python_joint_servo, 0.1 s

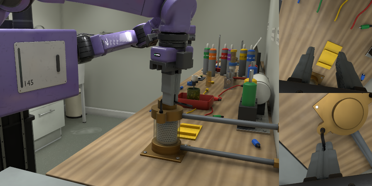R joints 130 -2 40 59 2 -95 82, 580 -23 163, -3 3 -100, 32 95 2, 4. L joints 108 61 97 101 -20 -143 31, 475 299 215, 0 0 -100, 93 37 0, 41. Torso joints 680. Base. Camera 833 -613 323, -48 85 -22, 87 50 0
right.servo_j([2.261, -0.041, 0.703, 1.032, 0.032, -1.656, 1.439])
right.gripper.move(0.004)
left.servo_j([1.889, 1.068, 1.693, 1.762, -0.345, -2.503, 0.538])
left.gripper.move(0.041)
torso.move(0.680)
base.move(0.000, 0.000, 0.000)

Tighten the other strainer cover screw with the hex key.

right.servo_j([2.235, -0.063, 0.720, 0.982, 0.030, -1.706, 1.373])
right.gripper.move(0.000)
left.servo_j([1.889, 1.068, 1.692, 1.763, -0.345, -2.503, 0.538])
base.move(0.000, 0.000, -0.002)
